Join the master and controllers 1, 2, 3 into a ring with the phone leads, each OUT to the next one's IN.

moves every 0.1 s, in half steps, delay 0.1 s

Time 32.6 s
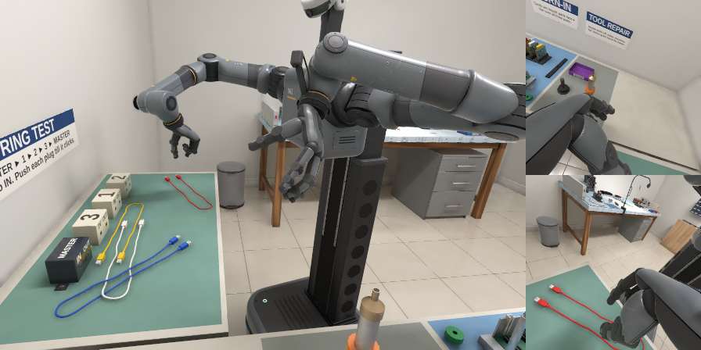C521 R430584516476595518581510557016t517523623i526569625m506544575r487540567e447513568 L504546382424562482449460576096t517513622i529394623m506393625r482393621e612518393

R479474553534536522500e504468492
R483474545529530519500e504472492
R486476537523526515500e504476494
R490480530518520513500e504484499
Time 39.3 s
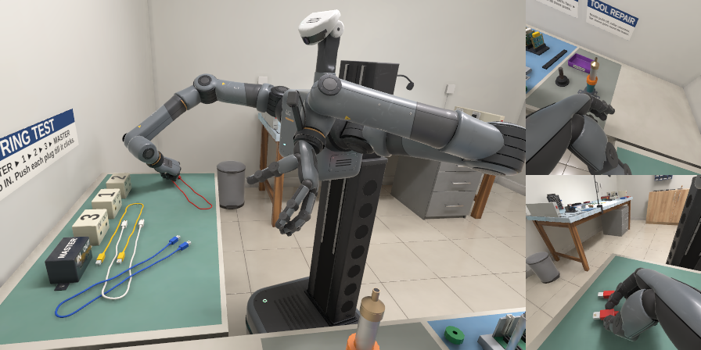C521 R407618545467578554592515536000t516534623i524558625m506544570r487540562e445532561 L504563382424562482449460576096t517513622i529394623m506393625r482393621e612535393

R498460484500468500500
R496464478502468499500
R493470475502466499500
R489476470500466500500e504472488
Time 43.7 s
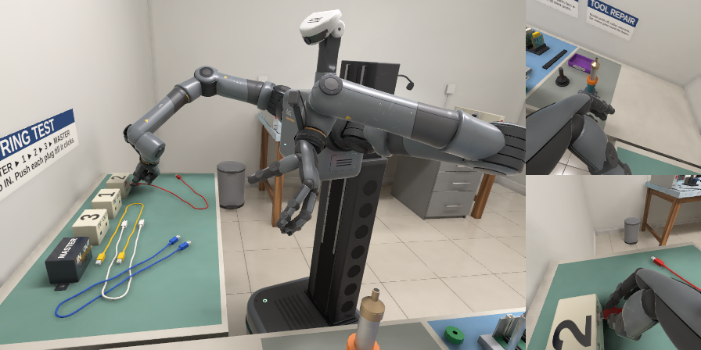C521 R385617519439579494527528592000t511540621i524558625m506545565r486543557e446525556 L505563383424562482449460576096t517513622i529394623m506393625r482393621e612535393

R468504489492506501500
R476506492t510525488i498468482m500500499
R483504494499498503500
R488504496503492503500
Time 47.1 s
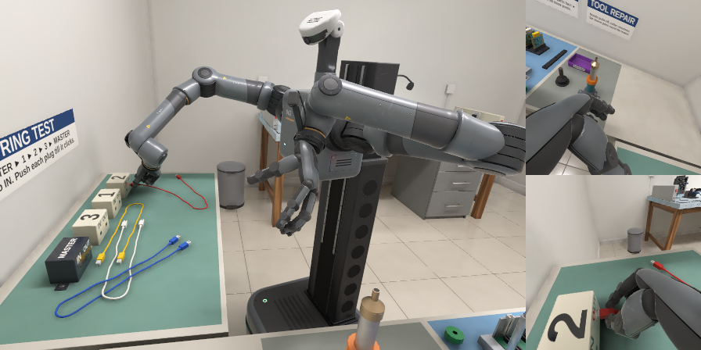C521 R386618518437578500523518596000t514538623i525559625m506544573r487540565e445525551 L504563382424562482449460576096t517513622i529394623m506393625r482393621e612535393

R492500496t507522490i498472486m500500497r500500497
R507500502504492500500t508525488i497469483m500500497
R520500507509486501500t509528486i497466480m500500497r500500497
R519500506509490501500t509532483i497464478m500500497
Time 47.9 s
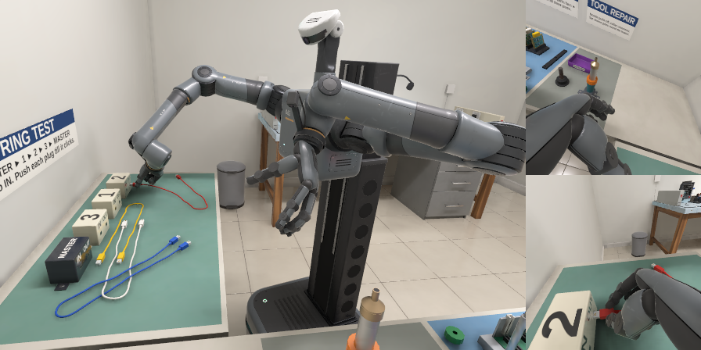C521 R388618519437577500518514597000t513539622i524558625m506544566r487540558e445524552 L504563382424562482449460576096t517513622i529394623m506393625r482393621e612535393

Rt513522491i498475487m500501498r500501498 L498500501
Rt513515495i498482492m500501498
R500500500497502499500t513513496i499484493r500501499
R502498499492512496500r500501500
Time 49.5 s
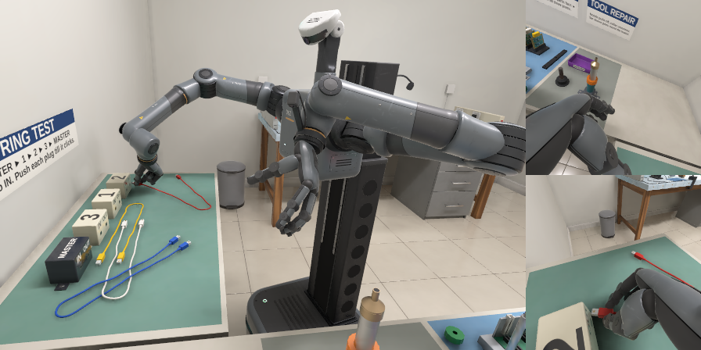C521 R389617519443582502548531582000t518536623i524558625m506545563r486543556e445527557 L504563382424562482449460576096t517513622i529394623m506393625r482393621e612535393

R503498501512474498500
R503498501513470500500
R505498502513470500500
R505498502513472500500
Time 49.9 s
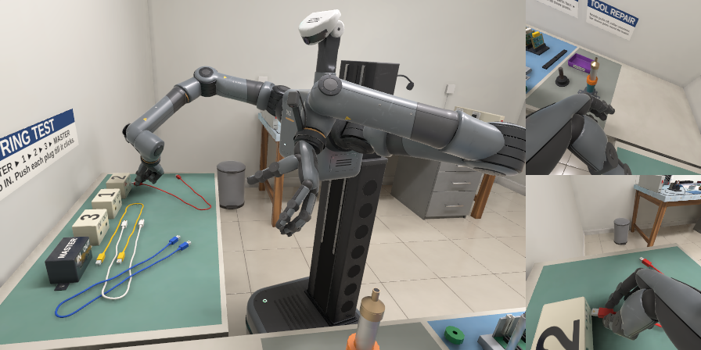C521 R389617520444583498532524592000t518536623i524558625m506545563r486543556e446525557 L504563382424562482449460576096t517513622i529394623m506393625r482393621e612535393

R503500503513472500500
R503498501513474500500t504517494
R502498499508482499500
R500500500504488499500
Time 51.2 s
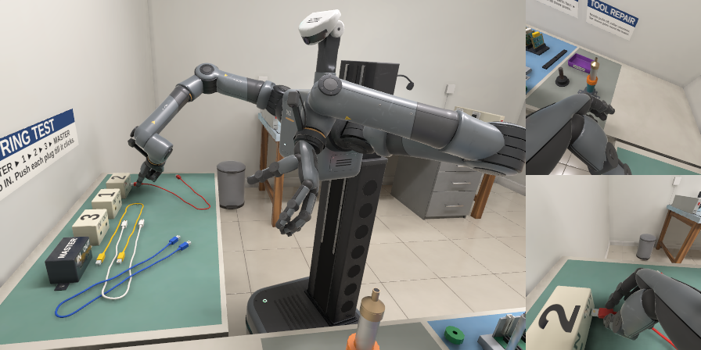C521 R389617520446584493507513599000t517536623i524558625m506545563r486543556e446523557 L504563382424562482449460576096t517513622i529394623m506393625r482393621e612535393

R493500498
R494500500
R494500500
R493500498t505521492i498480491
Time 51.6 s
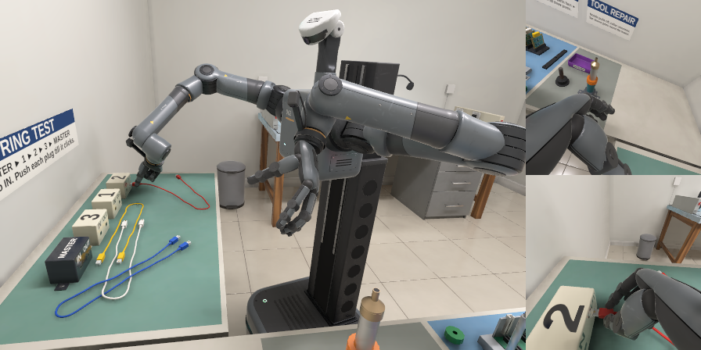C521 R388617519446584493507513599000t516536623i524558625m506545563r486543556e446523557 L504563382424562482449460576096t517513622i529394623m506393625r482393621e612535393

Rt506525490i498477489
R496500500t507528487i498473486
Rt508531485i498470483
Rt509533482i498467480
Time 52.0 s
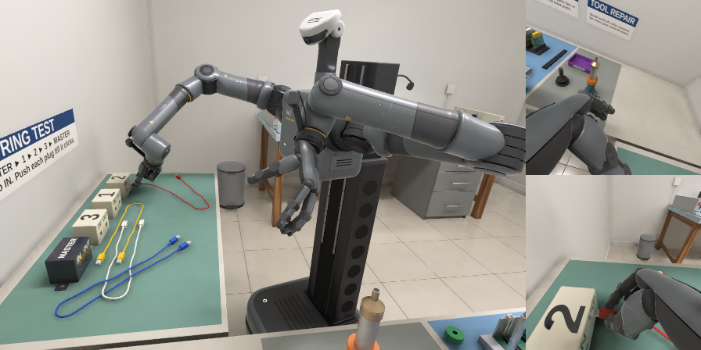C521 R387617519446584493507513599000t515537623i524558625m506545563r486543556e446523557 L504563382424562482449460576096t517513622i529394623m506393625r482393621e612535393

Rt509534482i497465479
R497500497500502500500
R496502495496508500500
R493502492491512499500
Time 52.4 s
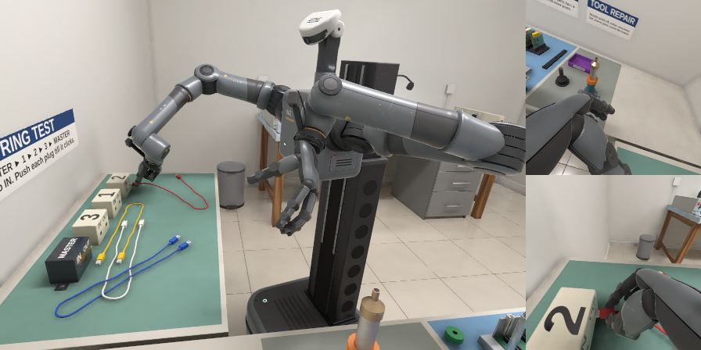C521 R387617520446584493508513599000t514538622i524558625m506545563r486543556e446524557 L504563382424562482449460576096t517513622i529394623m506393625r482393621e612535393

R488502492489514500500e498502490
R485502489489514500500e498504490
R481502488491512499500
R479502489491510499500t512532483
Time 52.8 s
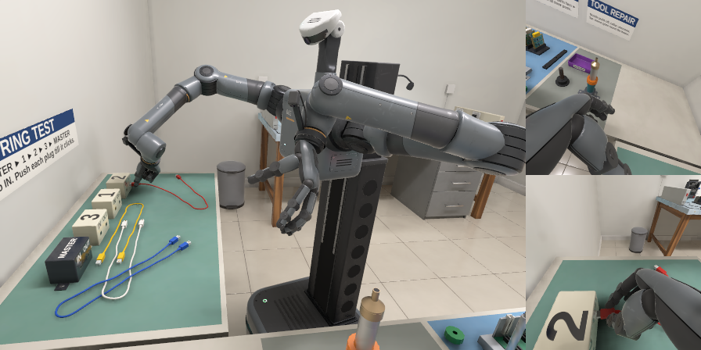C521 R386617519446584494519519596000t513539622i524558625m506545563r486543556e446525556 L505563383424562482449460576096t517513622i529394623m506393625r482393621e612535393

R475502486492508501500
R474504486494506500500
R474504488t510529485
hold
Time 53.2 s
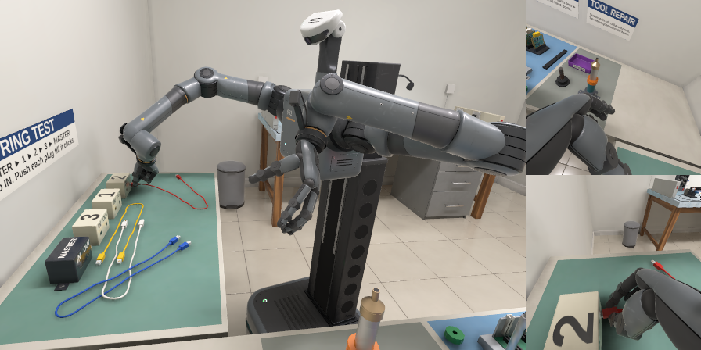C521 R384617519447584495527523594000t510542620i525559625m506545563r486543556e445527555 L505563383424562482449460576096t517513622i529394623m506393625r482393621e612535393

hold
hold
R481504490
R479504489
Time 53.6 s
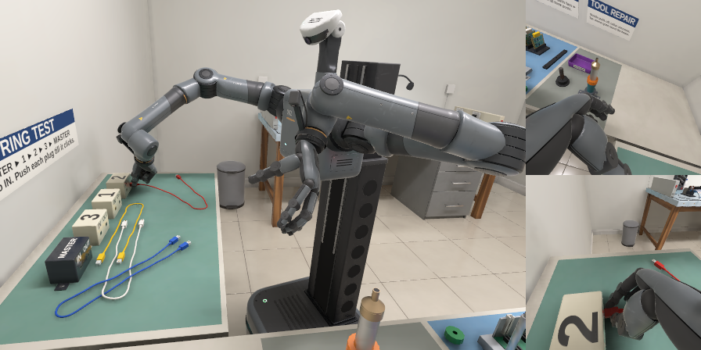C521 R383617518447584495527523593000t508543620i525559625m506545563r486543556e445527554 L505563383424562482449460576096t517513622i529394623m506393625r482393621e612535393

R479504489
R481504490499496503500
R487504494503490503500
R494502496507484502500
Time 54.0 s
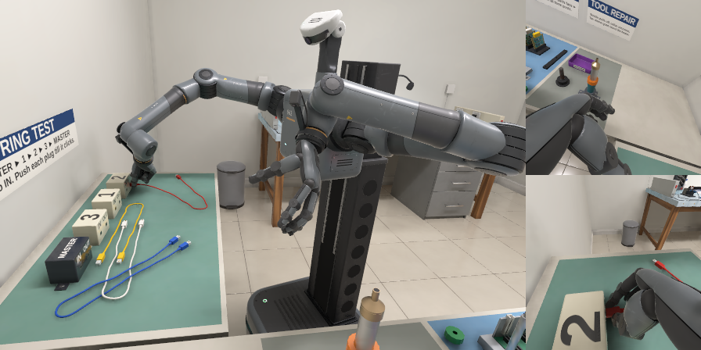C521 R383617518447584495527523593000t507544619i525559625m506545563r486543556e445527554 L505563383424562482449460576096t517513622i529394623m506393625r482393621e612535393

R499502498510480503500
R504502499510480503500
R503502501507486502500 L498500501
L498500501
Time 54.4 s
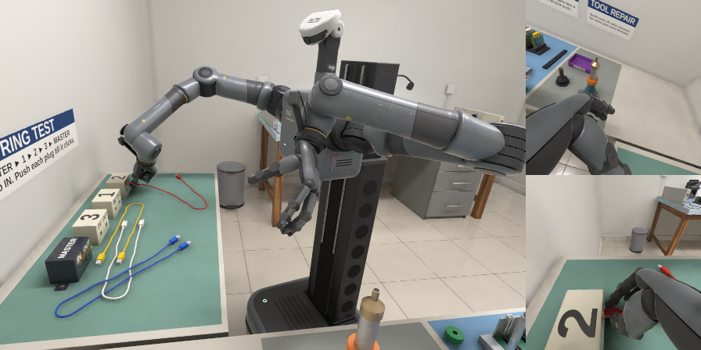C521 R383617518446584494516517597000t508542620i525559625m506545563r486543556e445525554 L505563382424562482449460576096t517513622i529394623m506393625r482393621e612535394

hold
R500500500t511529485i497464478
hold
Rt509522490i498472486
Rt503508498i499490497 L500500500
Rt500499500i500501500
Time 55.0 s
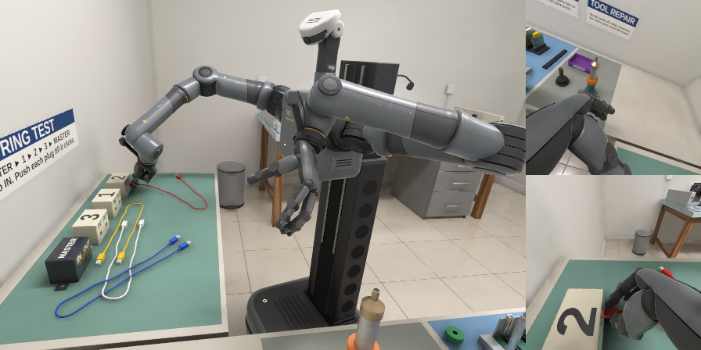C521 R383617518446584494514516598000t508541620i525559625m506545563r486543556e445525554 L504563382424562482449460576096t517513622i529394623m506393625r482393621e612535393

R500502500i500501500
R500502500t500499500i500502500
Rt501498500i500502500
R500500500t502494500i500504499m500499502r500499502
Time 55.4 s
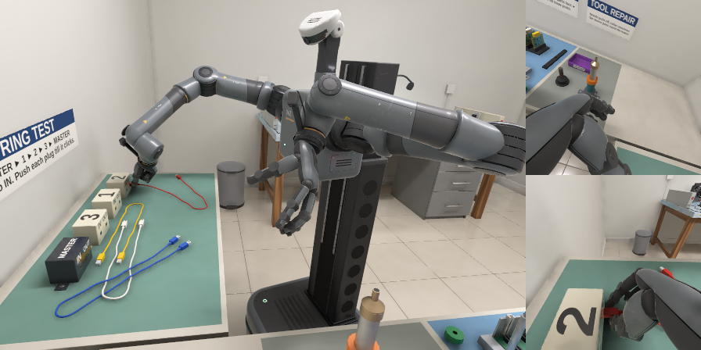C521 R384617518446584494513516598000t508539621i525562626m506545563r486543556e446525554 L504563382424562482449460576096t517513622i529394623m506393625r482393621e612535393

Rt506492501i500503499m500499505r500499505
Rt507492502i500500499m500500506r500499505
R499500498t506495502i500499500m500500506r500499505 L502500499
R501500497m500500506r500499505
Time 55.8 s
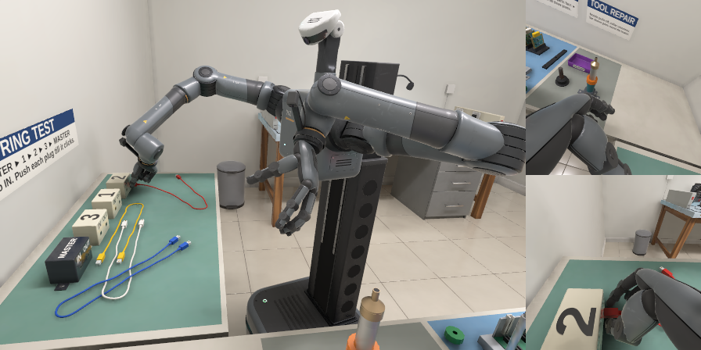C521 R384617518446584494513516598007t514531622i525564625m506545568r487541561e446525554 L504563383424562482449460576096t517513622i529394623m506393625r482393621e612535393

R511502500502502506500m500499505r500499505
R520504503504506511500
R527504503506508515500m500500502
R524504502506508515500
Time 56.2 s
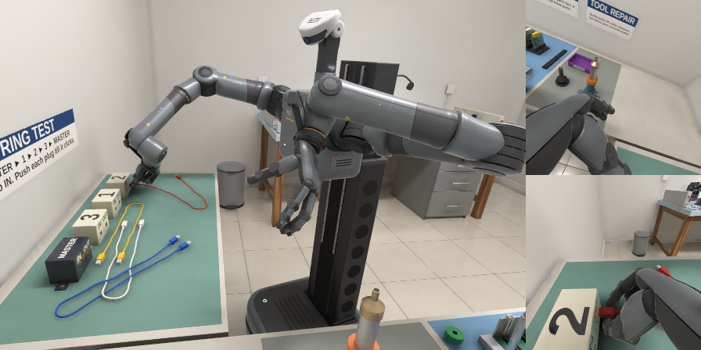C521 R386618519441581497515515598007t516530623i525563625m506544574r487540566e446525554 L504563382424562482449460576096t517513622i529394623m506393625r482393621e612535393

R515502501
R505500502501502502500
hold
hold
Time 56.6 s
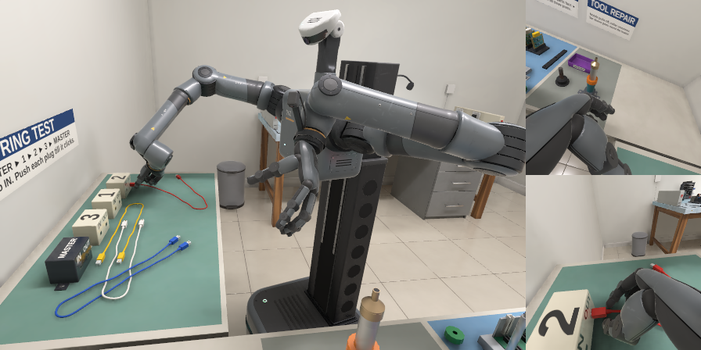C521 R389618519437578500517514598008t516530623i525563625m506544575r487540566e445524552 L504563382424562482449460576096t517513622i529394623m506393625r482393621e612535393

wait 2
R498502501t501504501i500495500
hold
Ri500495500
R497500499t500505500i499495500
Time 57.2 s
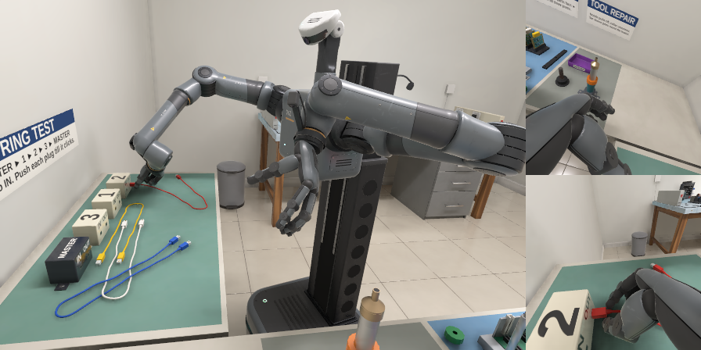C521 R389619519437578500517514597004t517532624i525560625m506544575r487540566e445525552 L504563382424562482449460576096t517513622i529394623m506393625r482393621e612535393

Rt500506500i500499500
R497500497t500506500
R492500496496502501500t501506498i500492497
R488502496494506500500t503519492i498476490m500500498r500500498
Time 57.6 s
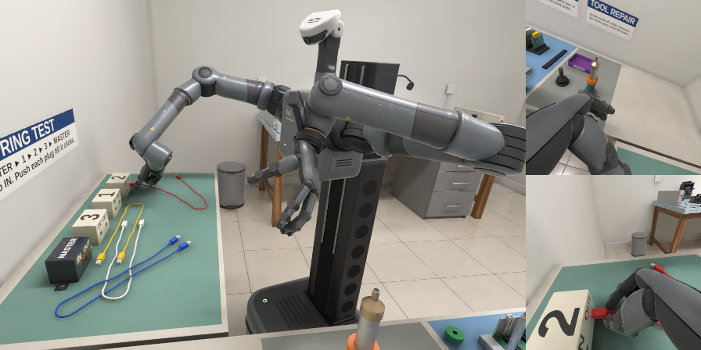C521 R388618519437578500518514597000t516537624i525560626m506544575r487540566e445525552 L504563382424562482449460576096t517513622i529394623m506393625r482393621e612535393

R483502496494508500500t505530484i497464480m500500497r500500497
R480500493494506500500t506534481i497461476
R476500492496504501500i497464478m500500497r500500497
R475502490496502501500t508529484m500500497r500500497
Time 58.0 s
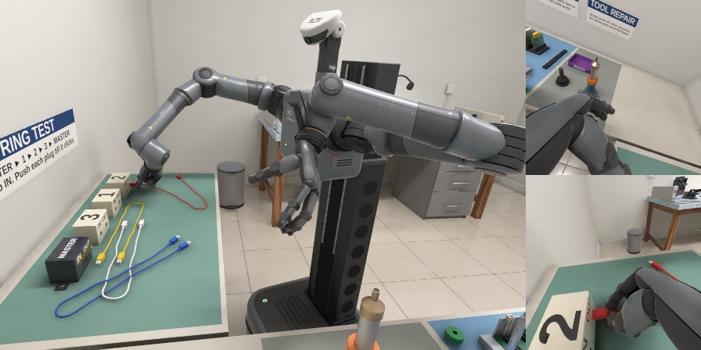C521 R388619519437578501523518596000t513543621i524556625m506544572r487540564e445526552 L505563383424562482449460576096t517513622i529394623m506393625r482393621e612535393

R476502492m500500497
R477502489m500500497r500500497 L495502498
hold
Ri497463477m500500497r500501497 L495502498
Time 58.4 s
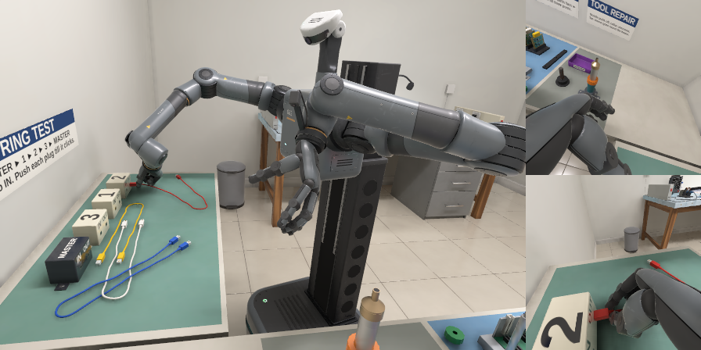C521 R387618519438578502526518595000t511544620i524557625m506544569r487540561e445527552 L505563383424562482449460576096t517513622i529394623m506393625r482393621e612535393

R481502490499494503500i497463478
R500500496504488500500t510516493i498473486m500499500r500500501
R518496502509482501500t505496501i500494496m500501503r500499505 L496502500
R526482496507482502500t507480504i501510500m500500507r500499506
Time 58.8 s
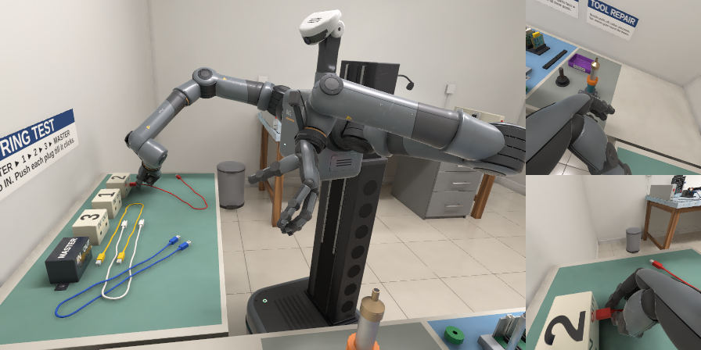C521 R387618519437578501523517596000t509545620i524558625m506544566r487541558e445526552 L505563383424562482449460576096t517513622i529394623m506393625r482393621e612535394

R529466487503484503500t506480503i501513500m500500507r500500506
R528458477499482509500t505481502i501514500r500500504 L502498499
R527466469497476514500t502492501i500506500m500500503
R523476459494472517500t501498500i500501500 L496500501
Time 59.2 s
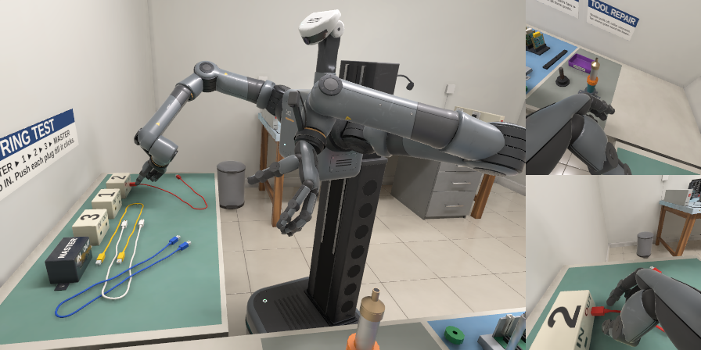C521 R392612516435575494509515598014t516525623i525569625m506544574r487540565e446520554 L505563382424562481449460576096t517513622i529394623m506393625r482393621e612535393

R523480453493472520500t500501500
R523484448491472522500e504480483
R521486443491470521500 L502500499
R520488433492468514500
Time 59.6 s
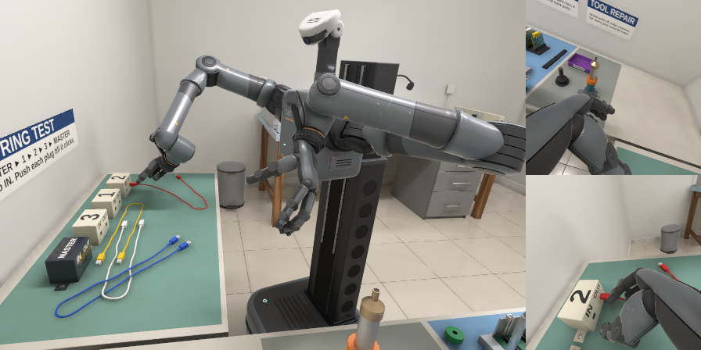C521 R397607506427564476486520597017t517523623i526570625m506544575r487540566e448515553 L504563383424562482449460576096t517513622i529394623m506393625r482393621e612535393

R519490426495464508500 L502500499
R520494422499462503500
R519494420500462500500
R518496416500462500500 L502500499
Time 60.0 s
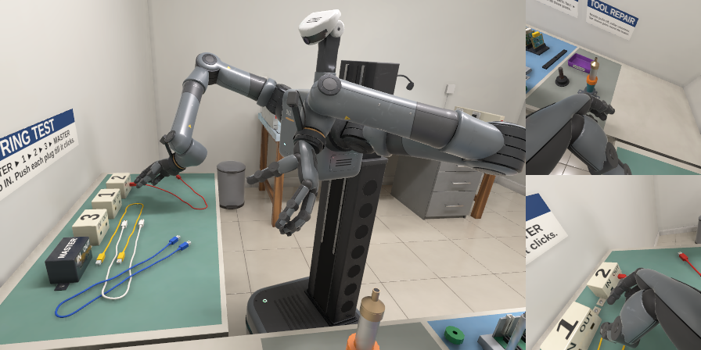C521 R401605489432558455460522589017t517523623i526570625m506544575r487540566e448513548 L504563382424562482449460576096t517513622i529394623m506393625r482393621e612535393

R517498419500462500500e503496473
R516502417500462500500e503496473
R515504420500462500500e501502474
R512506419500462500500e500506477
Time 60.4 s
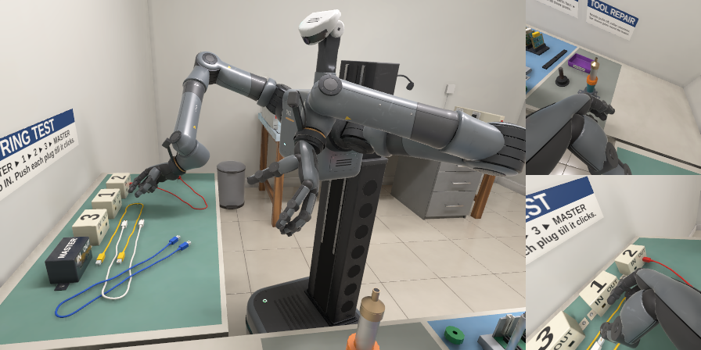C521 R405605470448558437436522574017t517523623i526570625m506544575r487540566e449513542 L504563382424562482449460576096t517513622i529394623m506393625r482393621e612535393

R513508420500462500500e501508474
R513510420502462499500
R511512421506464498500
R509512426514466497500
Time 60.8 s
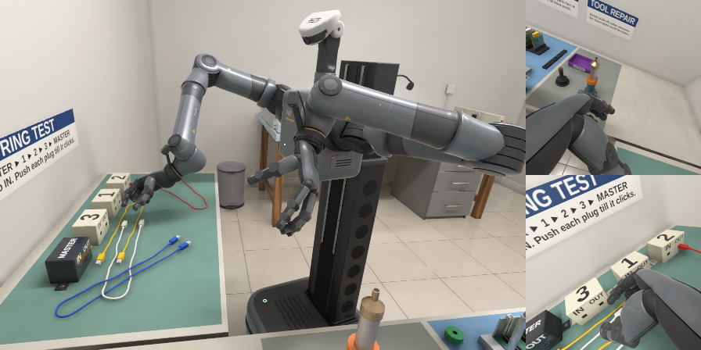C521 R409607452468558425418521552017t517523623i526570625m506544575r487540566e449515536 L504563382424562482449460576096t517513622i529394623m506393625r482393621e612535393

R507512433522470496500
R507514438525474497500
R507516438525474499500
R506522442522474500500
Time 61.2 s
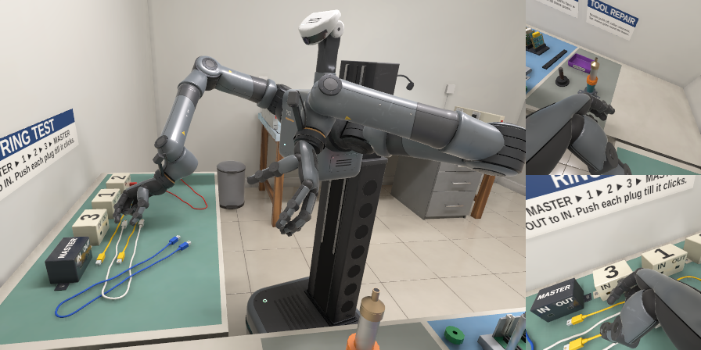C521 R411610436487570429408518535017t517523623i526570625m506544575r487540566e451517526 L504563382424562482449460576096t517513622i529394623m506393625r482393621e612535393

R507526450515474501500
R504526464509482501500
R502524478503490501500e504520482
R502514489500494500500e503510486
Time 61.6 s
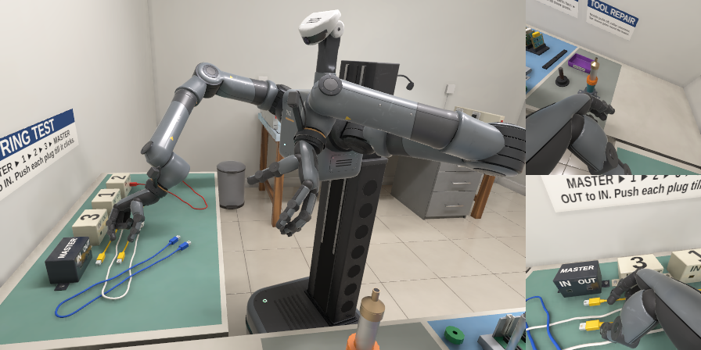C521 R413616425498578437403514520017t517523623i526570625m506544575r487540566e452522518 L504563382424562482449460576096t517513622i529394623m506393625r482393621e612535393

hold
hold
hold
hold
hold
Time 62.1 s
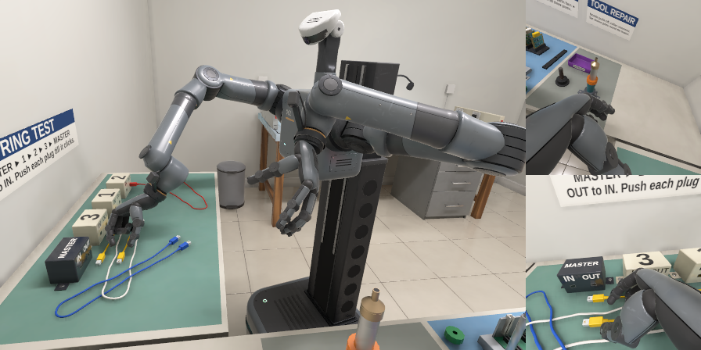C521 R413618424500578437403514518017t517523623i526570625m506544575r487540566e453523516 L504563382424562482449460576096t517513622i529394623m506393625r482393621e612535393

hold
R499500503
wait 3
R506504487t500505500i500496500
R510510475
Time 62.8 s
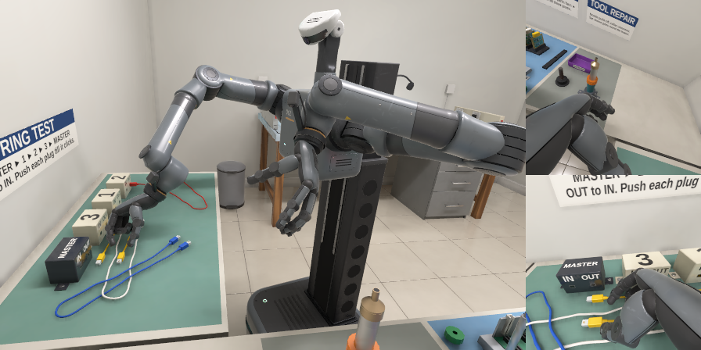C521 R413618424500578437403514518017t517523623i526570625m506544575r487540566e452523517 L504563382424562482449460576096t517513622i529394623m506393625r482393621e612535393

R510520475i500495500
R506524481498498501500t500504500i500495500
R504520488t500503500i500495500
R503514497500500500500t500504500i500495500
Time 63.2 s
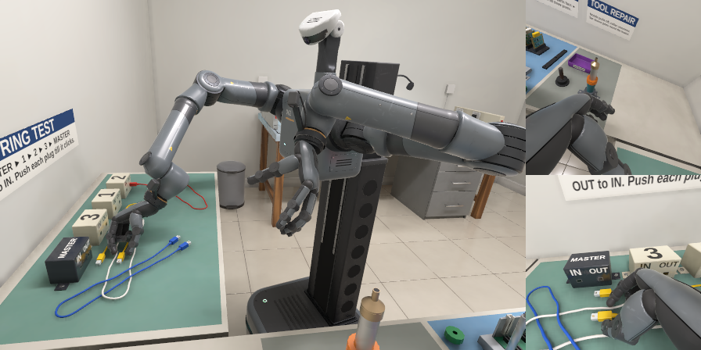C521 R414621419500578437402514517009t517528623i525564625m506544575r487540566e454528513 L504563382424562482449460576096t517513622i529394623m506393625r482393621e612535393

Rt500504500i500496500
Rt500504500i500495500
Rt500504500i500494500
Rt500504500i500493500
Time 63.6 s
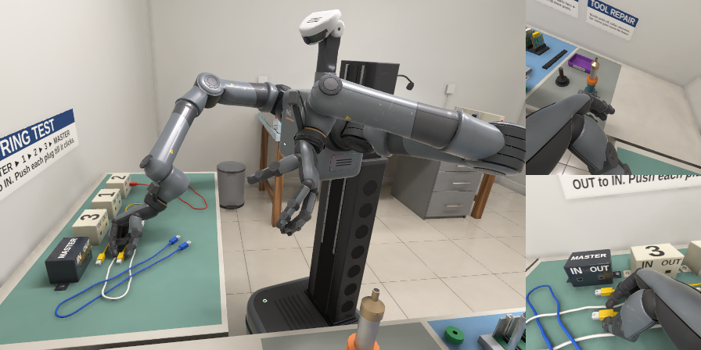C521 R414622419500577437402514517003t517533624i525561625m506544575r487540566e454529512 L504563382424562482449460576096t517513622i529394623m506393625r482393621e612535393

Rt499500500i499492499
Rt500505499i499492498m500500499
Rt501510497i499488495m500500497r500500498
R506506498t501511497i499487495r500500497
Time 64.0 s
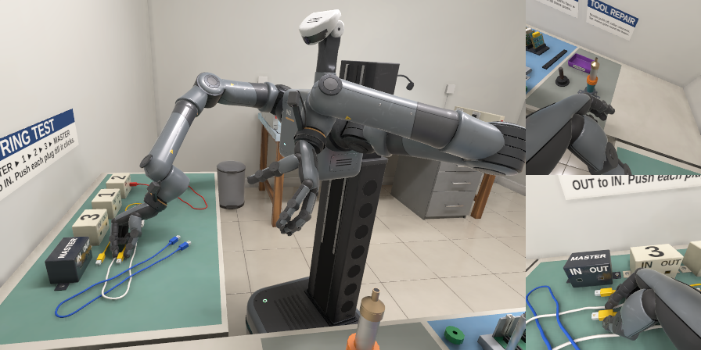C521 R414622419499577437402513517002t517533624i524559626m506544575r487540566e454528512 L504563383424562482449460576096t517513622i529394623m506393625r482393621e612535393

R506502498m500500497
Ri499488496m500500497r500500497
R504498499m500500497r500500497
R503488503500500500500m500500497
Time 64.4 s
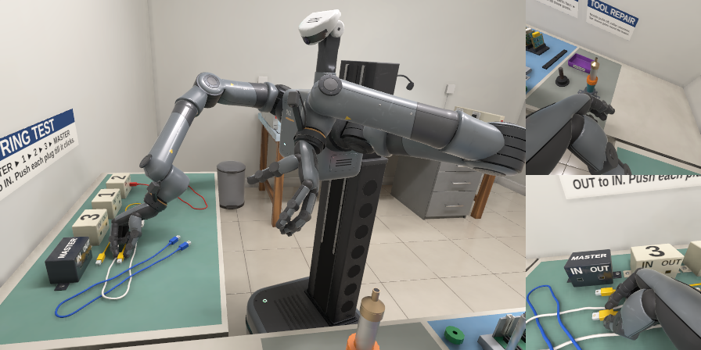C521 R414622419500578437402514517000t516535623i524558626m506544571r487540563e454528512 L504563382424562482449460576096t517513622i529394623m506393625r482393621e612535393

R499474509500504500500m500500497r500500497
R496464523496514500500
R496464536489522500500m500500497r500501497 L499500503
R496468546483524500500
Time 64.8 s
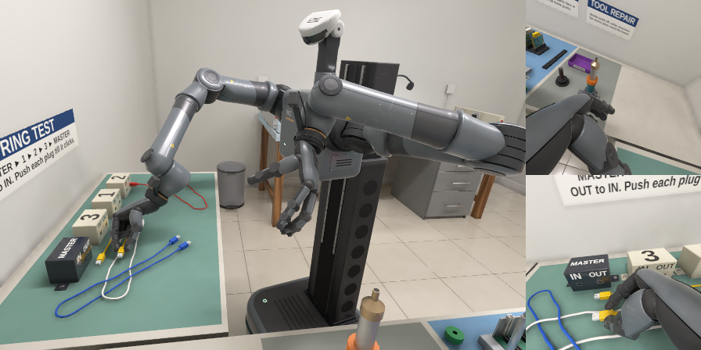C521 R415617421497577436403514522000t515535624i524558626m506544568r487540560e453524514 L504563382424562482449460576096t517513622i529394623m506393625r482393621e612535394

R496476553478526500500m500500497r500501498
R494482558477526500500
R495484560475526501500
R493486562479530501500m500501499r500501499e492488531
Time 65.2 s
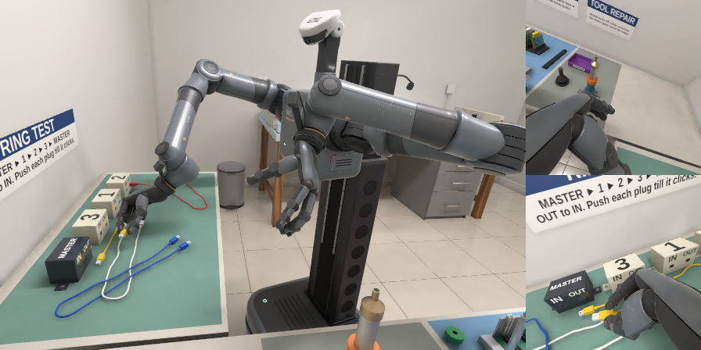C521 R413611432483566427409519537000t515535624i524558626m506544565r487541557e452518522 L504563382424562482449460576096t517513622i529394623m506393625r482393621e612535393

R493488567488534502500
R492488569494536502500 L502500499
R491492572498536501500
R489494573500536500500
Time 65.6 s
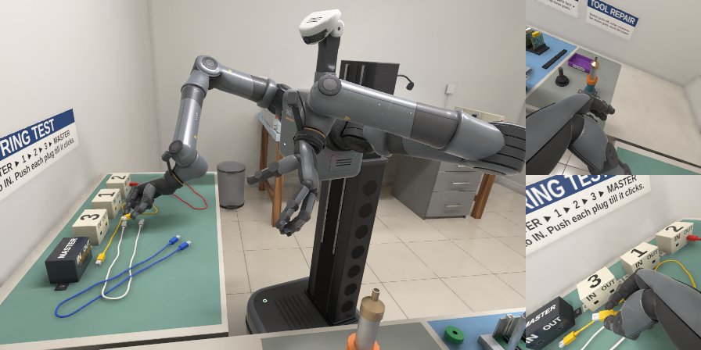C521 R411608447464557426420522556000t515535624i524558626m506545564r487542556e450515529 L504563382424562482449460576096t517513622i529394623m506393625r482393621e612535393

R490496574500538500500
R490498574500538500500
R487500573502538499500e499496513
R485502574502538499500
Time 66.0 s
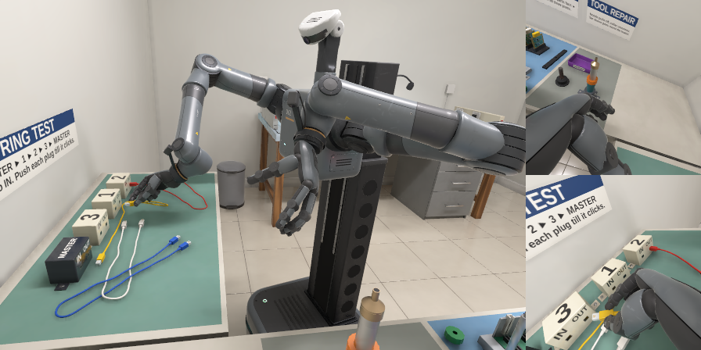C521 R408606463445557439439522576000t515535624i524557626m506545564r486542556e449514533 L504563382424562482449460576096t517513622i529394623m506393625r482393621e612535393

R485504574500536500500
R484506572500536500500
R484506570502536499500
R482508566504536494500
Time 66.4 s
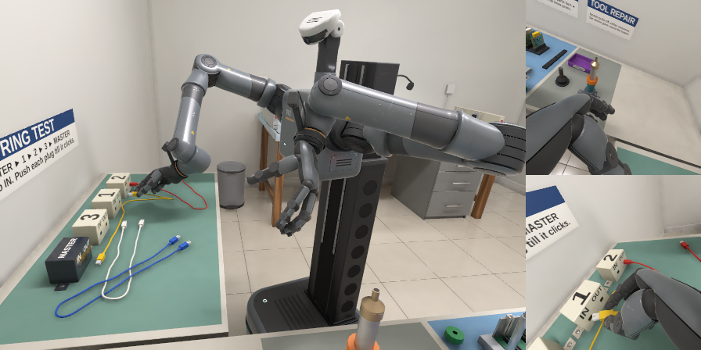C521 R404607480431557457462522590000t515535624i524557626m506545564r486542556e449515537 L504563382424562482449460576096t517513622i529394623m506393625r482393621e612535393

R482510560507534489500
R480508555509530484500
R480510550509528479500
R479512546509528478500
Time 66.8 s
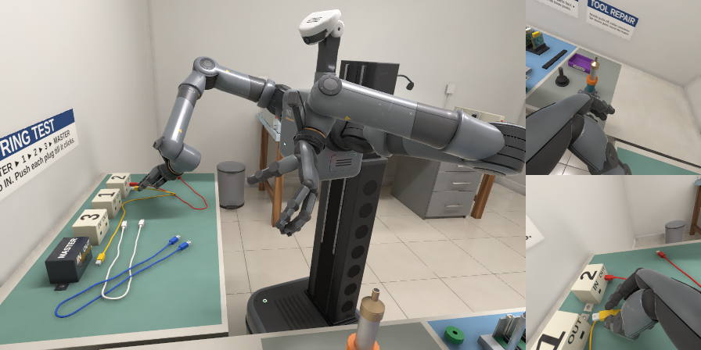C521 R400609495427564478488519597000t515535624i524557626m506545564r486542556e447517542 L504563382424562482449460576096t517513622i529394623m506393625r482393621e612535393

R476516543507528480500
R474522538504526483500
R475526531502524489500
R479524519502516495500
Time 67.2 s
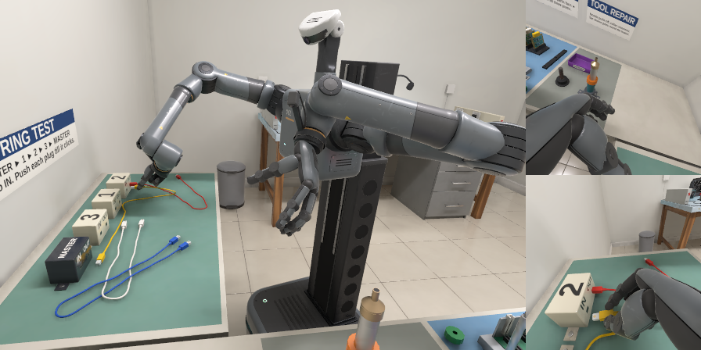C521 R396613505435576496511514598000t515535624i524557626m506545564r486542556e446522544 L504563382424562482449460576096t517513622i529394623m506393625r482393621e612535393

R486518508500508500500
R493510503
R498504501500500500500
hold
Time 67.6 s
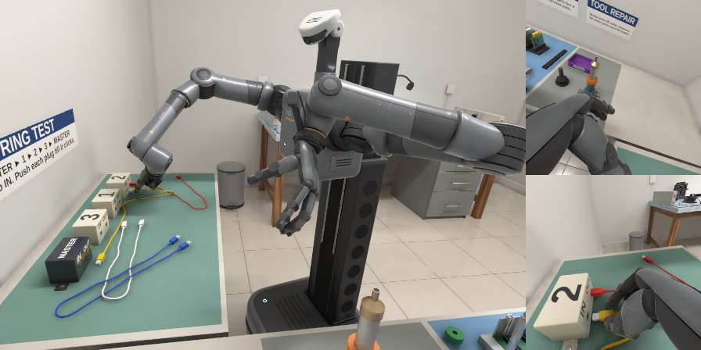C521 R392618508436577502519514597000t515535624i524557626m506545564r486542556e445526543 L504563382424562482449460576096t517513622i529394623m506393625r482393621e612535393

hold
hold
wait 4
R498498501496502500500
R494496502493506498500
